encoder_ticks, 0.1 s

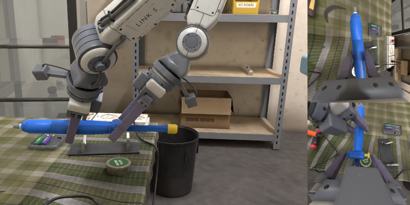R joints -19 47 112 28 -21 -14, 819 -45 541, 65 5 -76, 6 -100 -1, 80. L joints -11 67 63 52 31 159, 921 -42 533, 36 -49 -79, 6 -84 54, 31. Torso joints 387. Camera 696 609 780, 6 -96 -26, -100 -7 1
1836,2583,3321,2364,1814,1885,80,1923,2808,2765,2642,2405,3861,31,387

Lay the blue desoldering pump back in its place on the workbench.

1813,2560,3437,2300,1686,1977,80,1923,2807,2764,2642,2406,3862,21,387
